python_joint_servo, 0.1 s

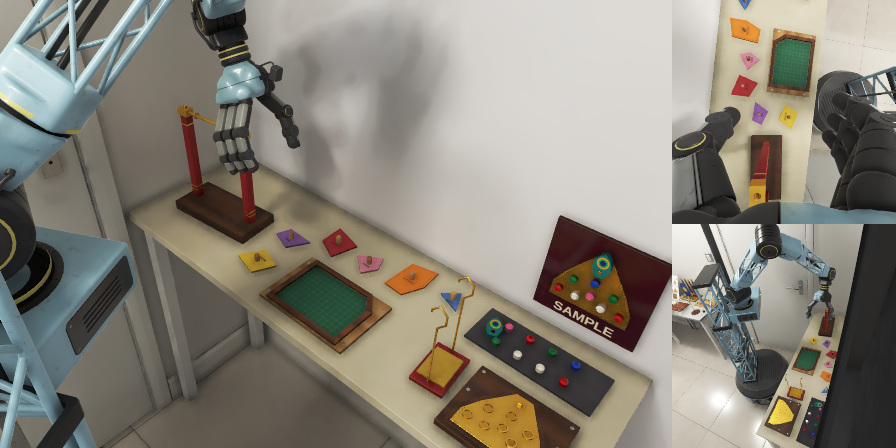R joints 46 44 52 113 122 -73 62, 592 -167 1036, -24 -38 -89, -91 41 7, 121, tips 0 -73 176, 30 71 179, 0 71 178, -30 71 178. Torso joints 585. Camera -355 -544 1635, 77 19 -61, 25 -97 1
arm.servo_j([0.796, 0.762, 0.916, 1.965, 2.124, -1.280, 1.084])
arm.gripper.move(0.121)
arm.move_thumb(0.000, -0.073, 0.176)
arm.move_index(0.030, 0.071, 0.179)
arm.move_middle(0.000, 0.071, 0.178)
arm.move_ring(-0.030, 0.071, 0.178)
torso.move(0.585)

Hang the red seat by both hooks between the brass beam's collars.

arm.servo_j([0.788, 0.775, 0.838, 2.017, 2.022, -1.291, 1.131])
arm.gripper.move(0.125)
arm.move_thumb(0.000, -0.075, 0.176)
arm.move_index(0.030, 0.073, 0.179)
arm.move_middle(0.000, 0.073, 0.179)
arm.move_ring(-0.030, 0.073, 0.178)
